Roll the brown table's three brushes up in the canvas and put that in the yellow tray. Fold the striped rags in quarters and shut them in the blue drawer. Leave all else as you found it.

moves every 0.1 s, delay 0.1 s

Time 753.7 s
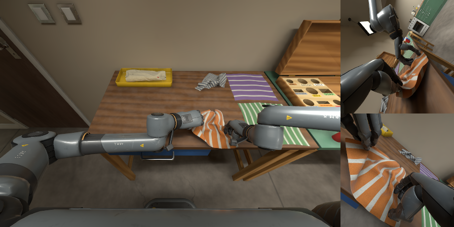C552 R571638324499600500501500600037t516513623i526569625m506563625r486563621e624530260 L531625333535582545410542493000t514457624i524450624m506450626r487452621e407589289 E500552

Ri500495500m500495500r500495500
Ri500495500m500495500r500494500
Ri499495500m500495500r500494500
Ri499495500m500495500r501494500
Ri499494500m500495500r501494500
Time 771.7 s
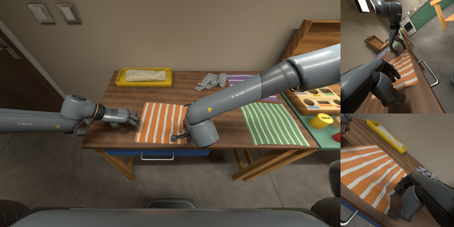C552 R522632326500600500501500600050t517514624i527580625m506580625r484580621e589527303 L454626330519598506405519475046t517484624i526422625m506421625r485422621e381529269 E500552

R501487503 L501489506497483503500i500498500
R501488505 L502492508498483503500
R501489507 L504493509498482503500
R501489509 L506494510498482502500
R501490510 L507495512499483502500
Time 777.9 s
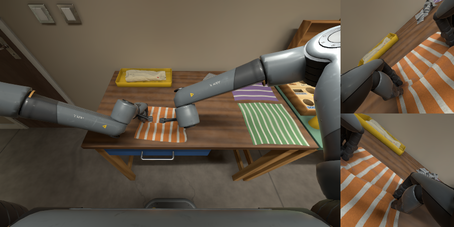C552 R515637344500600500512500599001t516533625i524550625m506551625r487551621e579533310 L467638349500600500488500401001t516466625i524449625m506448625r487452621e396538296 E500552

Rt502515495i499492497m500496498 L499503501t501491499i500504499
Rt503526490i499486494m500493496 Lt501490498i500504499
Rt504532486i499482491m500491495 Lt503479493i499511496m500506497
Ri499483492 Lt504469487i499517493m500510495
Lt505466484i498519491m500511494
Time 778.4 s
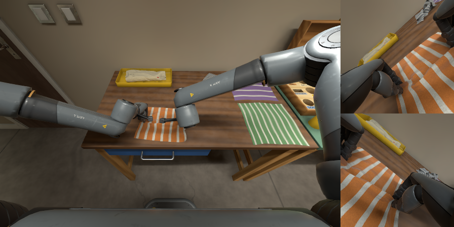C552 R515638344500600500512500599000t516536624i524549625m506551625r487548621e579533310 L467638349500600500488500401000t516463625i524450625m506450626r487453621e396538296 E500552

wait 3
Lt505467485
R501502501
R501499501 L499500500
R501496501 L499496500
R500492500m500491496 L499491501
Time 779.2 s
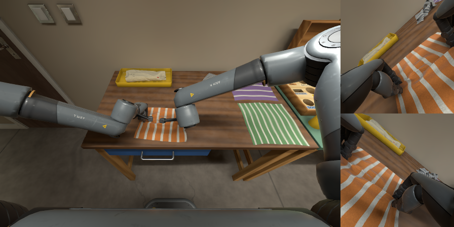C552 R515637344500600500512500599000t516536624i524550625m506551624r487548621e580532309 L467638349500600500488500401000t516463624i524450625m506450625r487453621e396538295 E500552

R500488499 L500487500e499490497
R500486499 L500485499e500488497
R500485500 L500485500
R500486500 L500486500
R500487500 L500486500
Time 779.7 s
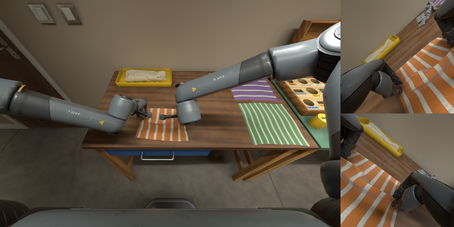C552 R515630344500600500512500599000t516536624i524550625m506551625r487548621e581528307 L467631349500600500488500401000t515462624i524450625m506450625r487453621e395532293 E500552

R500490501 L500489500
R500494500 L500492500
R500497500
L500499500
hold
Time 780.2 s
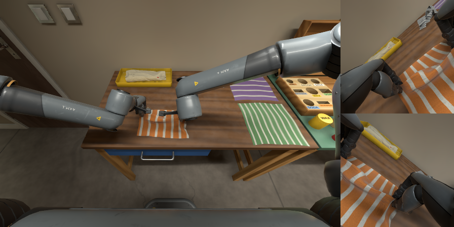C552 R515627344500600500511500599000t516536624i524550625m506551625r487548621e582526306 L467627349500600500488500401000t515462624i524450625m506450625r487453621e395530291 E500552

hold
R501492500 L500493500500499500500
R502483501500499500500e505487493 L500484501
R502475504 L500476502500499500500
R502472507500498500500 L500473504500498500500e500483493
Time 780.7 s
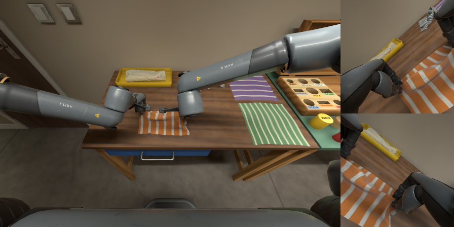C552 R516620345500600500511500599000t516536624i524550625m506551625r487548621e584521303 L467620350500600500490500401000t515462624i524450625m506450625r487453621e394527289 E500552

R503472510500498500500 L501473506500498500500e502483495
R503475513500498500500 L501475508500498500500e503487496
R503477517500498500500 L501477513500498500500e504488498
R503478521 L501478517
R503481525500498500500 L502481521500498500500
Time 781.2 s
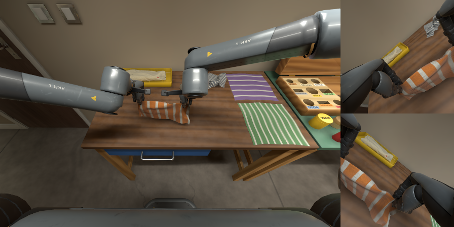C552 R517606353500600500507500600000t516536624i524550625m506551625r487548621e588516299 L467607356500600500493500400000t515462624i524450625m506450625r487453621e396520287 E500552

R504485528 L503484525
R504491529500498500500 L503489527500498500500
R502496529 L502495527
R502500529500499500500 L502499527500498500500e514499513
R501501530501499500500 L501501527e515499513
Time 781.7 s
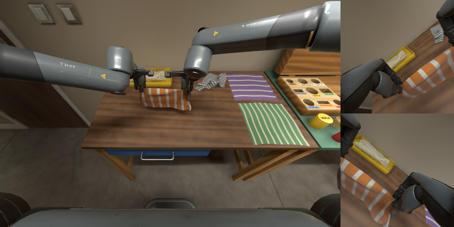C552 R519602368500600500504500600000t516536624i524550625m506551625r487548621e587518301 L469602370500600500497500400000t515462624i524450625m506450625r487453621e402518293 E500552

R501501530501498500500 L501501528501498500500
R502502529 L501502527
R502503524500499500500 L501502522
R500503517 L501502515500499500500
R500500508 L501501507
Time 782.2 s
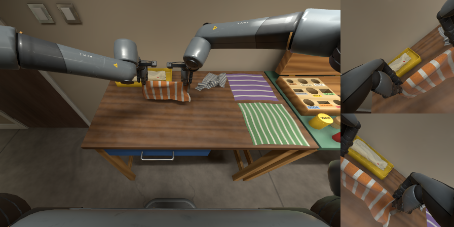C552 R520603382500600500501500600000t515536624i524550625m506551625r487548621e583524305 L469604383500600500499500400000t515462624i524450625m506450625r487453621e409520299 E500552

R500499501
L500499499501500500500
hold
hold
hold
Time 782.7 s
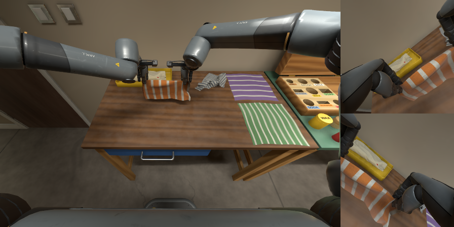C552 R520603383500600500501500600000t515536624i524550625m506551625r487548621e583524305 L469604384500600500499500400000t515462624i524450625m506450625r487453621e409520299 E500552

hold
hold
hold
R500500500
hold
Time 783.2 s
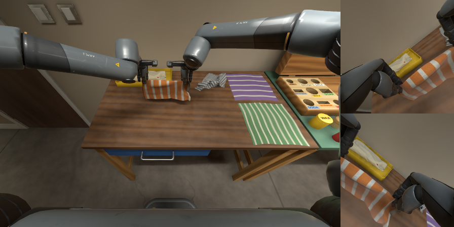C552 R520603383500600500501500600000t515536624i524550625m506551625r487548621e583524305 L469604383500600500499500400000t515462624i524450625m506450625r487453621e409520299 E500552

R500502500 L500501500
R500507499501500500500 L500507499501500500500
R500512497503500500500 L500513498502500500500
R499515494505499500500 L500516494504500500500
R500515490506499500500 L499516489506500500500
R500513481507500500500 L499513482508500500500e487509494
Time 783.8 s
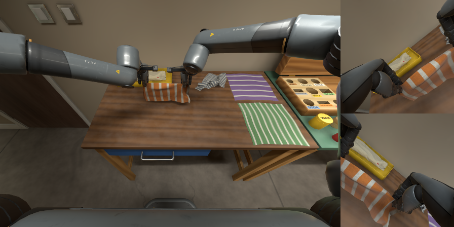C552 R520609381500600505501495600000t515536624i524550625m506551625r487548621e583524305 L469609382500600505499505400000t515462624i524450625m506450625r487453621e406524299 E500552

R500511475508500500500e502492496 L499511476509500500500e486509492
R500511475508500500500 L499512475508500500500e486512493
R500512478508500500500 L500514478508500500500e488514495
R500515480508500500500 L500516480507500500500e491514497
R500517481507500500500 L500517481507500500500
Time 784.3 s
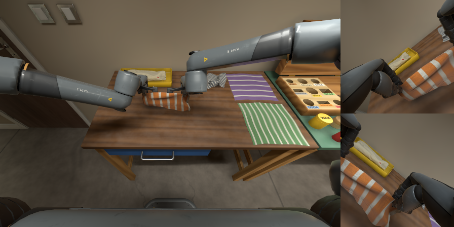C552 R520616369500598522501478598000t515536624i524550625m506551625r487548621e585523304 L469617369500598522499522402000t515462624i524450625m506450625r487453621e400531297 E500552

R499516481507500500500 L500516481507500500500
R499516480507500500500 L500517480507500500500
R499516480508500500500 L499517480508500499500
R500517480508501500500 L500517480508501499500
R500517481508500500500 L500517482508500500500e500517502
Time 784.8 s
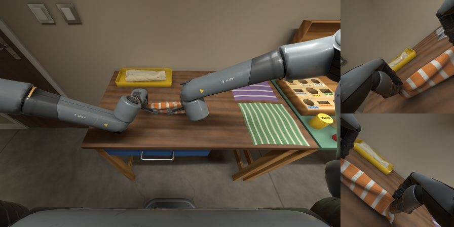C552 R519624360500594534501466594000t515536624i524550625m506551625r487548621e584530306 L469625360500594534499534406000t515462624i524450625m506450625r487453621e396541296 E500552

R500517481508500500500e488514508 L500518481508500500500e502516503
R499517479508500500500e469502512 L501517480508500500500
R499514479508500500500e452490513 L500514480508500500500
R499510484507500500500e455490509 L499510484506500500500
R500506490504500500500e470496504 L499507489504500500500
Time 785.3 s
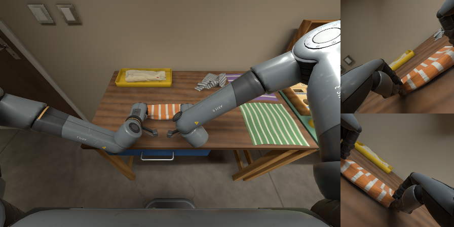C552 R519633349500588548501452588000t515536624i524550625m506551625r487548621e568531312 L469633350500588548499548412000t515462624i524450625m506450625r487453621e397550297 E500552

R501503495e486499502 L501503495
hold
L501500500
hold
hold
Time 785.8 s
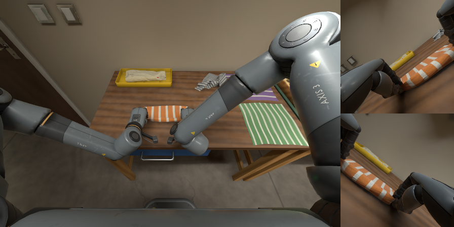C552 R519634348500587550501450587000t515536624i524550625m506551625r487548621e564530312 L469634348500587550499550413000t515462624i524450625m506451625r487453621e397551297 E500552

R499499499t505529487i499483492 Lt505469486i499517492m500510495r500499500
Rt504518493i499493497m500499498r499506501 L500500499t504480492i499507497m500502498r499493501
R501500498499500500500t502500498i501509500m500511500r499516501 L500500498498500500500t502501498i501491500m500489500r499487501
R501500497496500500500t502488500i502518501m500514500r498519500 L500500497496500500500t502513499i502483501m500484500r498477502
R500500495492500500500t502485501i502519500m500512500r499512499 L500499495493500500500t502517500i502481500m500480501r499485499
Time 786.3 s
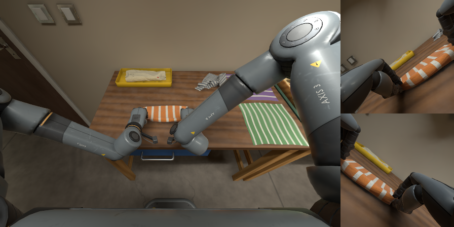C552 R519634347500587548501452587001t516538622i524554625m506557624r486558622e565529312 L469634347500588548499548412000t516461623i524446625m506445625r487443622e397550296 E500552

R500499493490500500500t500487501m500511500r499508499 L500500493490500500500m500488500r499491499
R500500493491500500500t500495500r500505500 L500500493491500500500t500506500
R500500494492500499500i500501500m500504500 L500500493492500500500t500501500i500499500
R500500492491500500500 L500500492491500500500
R500500489489500500500 L500500489489500500500
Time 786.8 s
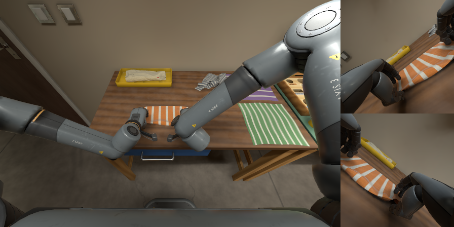C552 R519634343501594533501467594031t517523623i526570625m506570624r485570621e568524310 L469635343501594533499533406031t517477623i526430625m506430625r485430622e395546294 E500552

R501499487489500500500 L500500487489500500500
R501498486490500500500 L500498486490500501500
R501496486491500500500 L500495486491500501500e498487497
R500493488492500500500 L500493488492500500500e498486496
R500491492493500499500 L499491492493500500500
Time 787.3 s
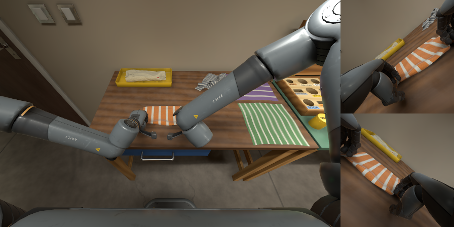C552 R519633335500599515501485599031t517523623i526570625m506570624r485570621e572518307 L469633336500599515499515401031t517477623i526430625m506429625r485430622e393540292 E500552

R500489495494500499500 L499489495494500500500
R501488498495500500500 L500487498495500500500
R501486499495500500500 L500486499495500500500
R501484500495500500500 L501485499496500500500
R500484500496500500500 L501484499496500500500
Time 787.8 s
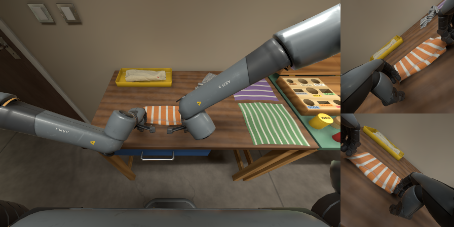C552 R519626333500600505501495600031t517523623i526570625m506570624r485570621e575510302 L469627333500600505499505400031t517477624i526430625m506429625r485430622e391534289 E500552

R500487500497500500500 L500486500496500501500
R500490500497500500500 L500490500
L500495500499500500500
hold
hold
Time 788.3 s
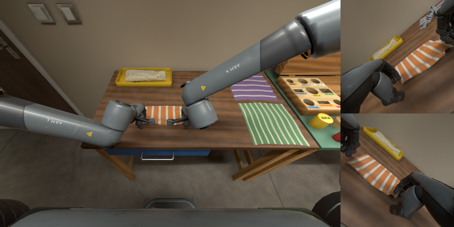C552 R519621333500600500501500600031t517523623i526570625m506570624r485570621e577507299 L469621333500600500499500400031t517477624i526430625m506429625r485430622e391530287 E500552

hold
R505495501t500494500i501506499m500506500r499506500 L501495501t500505500i501495500m500495500r499494499e508482503
R510490502t500490500i501510499m500510500r499510500 L502490502t500510500i501490500m500490500r499490499e517464505
R516485503i501509500 L504484504e527449503
R520482504 L504480504m500495500e533444499
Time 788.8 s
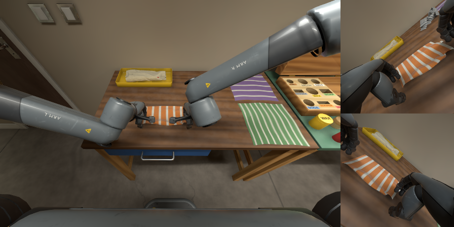C552 R523617333500600500501500600047t517515623i526578624m506579624r485579621e582504295 L470618334501600500499500400047t517485624i526422625m506421625r485422621e398517288 E500552

R521479505 L502478505e530451493
R520479505e527495478 L502478506e519467491
R519480505500500499500e532503478 L502481507e510481491
R518482505e531507479 L502488505
R511489503e518505486
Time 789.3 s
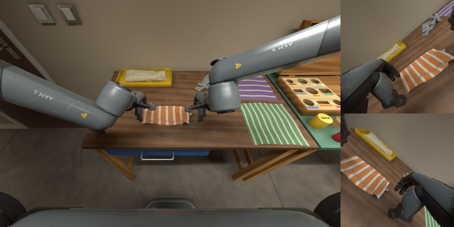C552 R534606336500600500501500600050t517513623i527580625m506580624r484580621e597503283 L471608337500600500499500400050t517487624i527420625m506420625r484420621e407501285 E500552

hold
hold
R499500500
hold
B500500496
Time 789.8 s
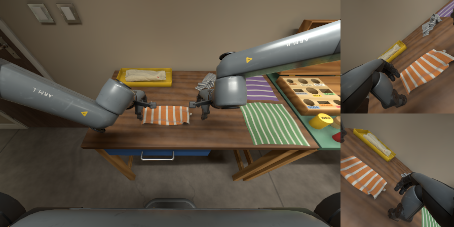C552 R535605336500600500501500600050t517513623i527580625m506580624r484580621e599503282 L471608337500600500499500400050t517487624i527420625m506420625r484420621e407501284 E500552

B500500489
B500500479
B500500470
L501500500 B500500462
B500500456
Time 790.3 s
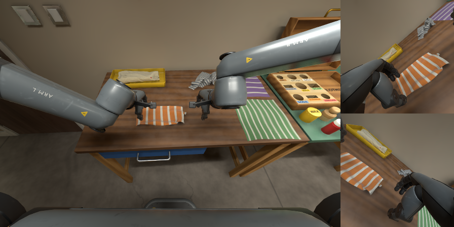C552 R535605336500600500501500600050t517513623i527580625m506580624r484580621e597503283 L471608337500600500499500400050t517487624i527420625m506420625r484420621e406501283 E500552

R502500499500501500500 B500500450
L501500500 B500500444
B500500438
B500500432
B500500428
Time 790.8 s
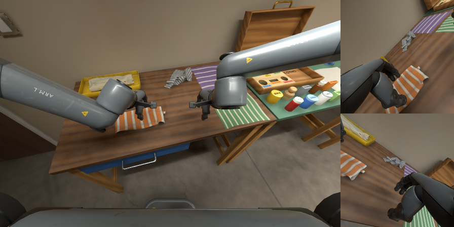C552 R535605336500600500501500600050t517513623i527580625m506580624r484580621e599503282 L471608337500600500499500400050t517487624i527420625m506420625r484420621e407501285 E500552

L501499499 B500500424
B500500421
B500500418
B500500417
B500500417
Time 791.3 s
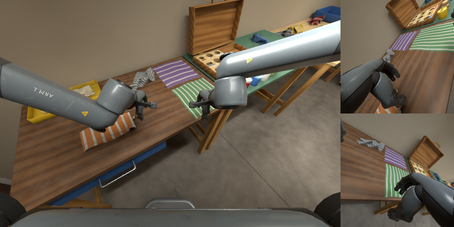C552 R535605336500600500502500600050t517513623i527580625m506580624r484580621e598503282 L471608337500600500499500400050t517487624i527420625m506420625r484420621e407501284 E500552

B500500418
L500500500 B500500418
B500500420
B500500423
B500500428
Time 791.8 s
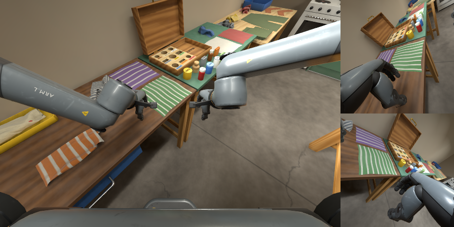C552 R535605336500600500501500600050t517513623i527580625m506580624r484580621e598503282 L471608337500600500499500400050t517487624i527420625m506420625r484420621e407501285 E500552

B500500432
B500500437
B500500442
B500500449
L499500499 B500500456
